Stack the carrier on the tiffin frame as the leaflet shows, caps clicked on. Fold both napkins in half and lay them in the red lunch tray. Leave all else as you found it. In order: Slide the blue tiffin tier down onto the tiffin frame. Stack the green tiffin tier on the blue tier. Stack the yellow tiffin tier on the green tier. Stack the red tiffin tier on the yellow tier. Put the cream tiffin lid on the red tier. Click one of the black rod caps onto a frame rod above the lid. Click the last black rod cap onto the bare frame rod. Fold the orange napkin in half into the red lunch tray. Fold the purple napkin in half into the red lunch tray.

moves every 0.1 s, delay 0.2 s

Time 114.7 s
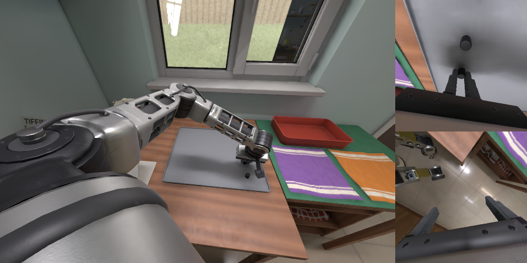C540 R592565242500600501571500571110e605507171 L554624350508593536403500522017e485545344 E545540

L477469509500497500500
L466474514500495500500e466481509
L459478516500494500500
L455480517500494500500
L454481518500494500500
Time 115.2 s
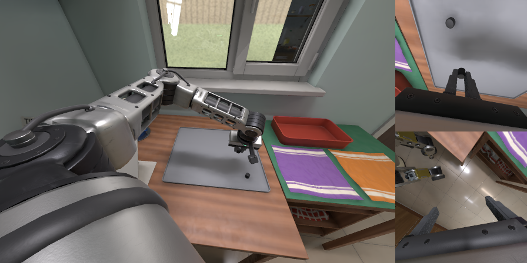C540 R592565242500600501571500571110e605507171 L540609355506593537401500516017e469536349 E545540

L454481518500494501500
L454481518500494501500
L454481518500494501500e455491491
L454481518500494500500e455492488
L454481518500494500500
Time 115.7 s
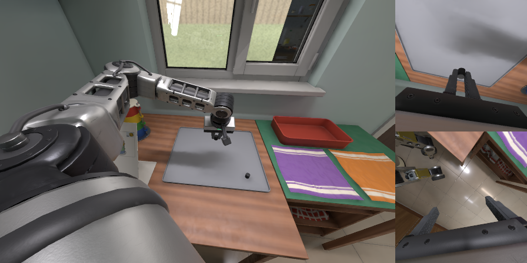C540 R592565242500600501571500571110e605507171 L515598365502593537400500505017e443531347 E545540

L454481518500494501500
L454481518500494501500
L454481518500493500500
L454481518500493500500
L454481518500494500500
